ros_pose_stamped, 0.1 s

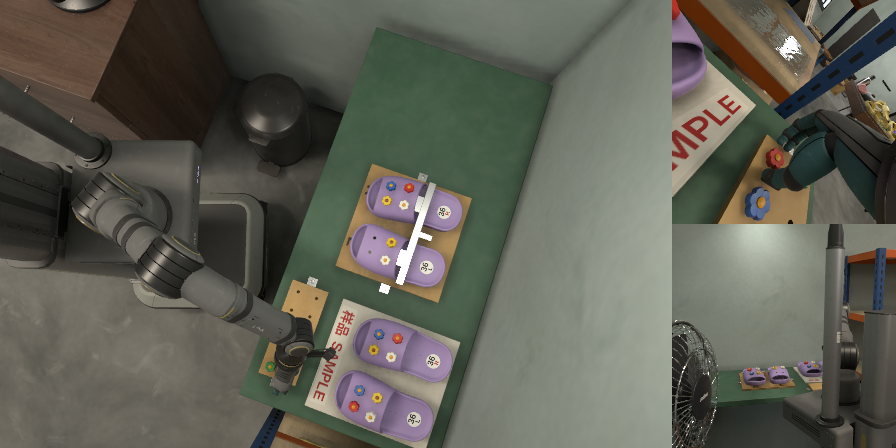R 401 -362 26, 0 0 -100, -42 -91 0, 36, tips 13 15 104, 18 63 105, 4 63 105. Base. Camera 510 -187 1236, 0 15 -99, 100 0 0
pose: {position: {x: 0.4009, y: -0.3616, z: 0.0257}, orientation: {x: 0.976, y: -0.218, z: 0.001, w: 0.000}}
gripper: {position: 0.0356}
thumb: {thumb_x: 0.0127, thumb_y: 0.0149, thumb_z: 0.1041}
index: {index_x: 0.0178, index_y: 0.0631, index_z: 0.1050}
middle: {middle_x: 0.0036, middle_y: 0.0631, middle_z: 0.1048}
base: {forward: 0.0000, left: 0.0000, turn_left: 0.000}

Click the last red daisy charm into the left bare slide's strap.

pose: {position: {x: 0.4011, y: -0.3617, z: 0.0247}, orientation: {x: 0.976, y: -0.218, z: 0.002, w: 0.000}}
gripper: {position: 0.0355}
thumb: {thumb_x: 0.0128, thumb_y: 0.0165, thumb_z: 0.1041}
index: {index_x: 0.0184, index_y: 0.0627, index_z: 0.1050}
middle: {middle_x: 0.0037, middle_y: 0.0629, middle_z: 0.1050}
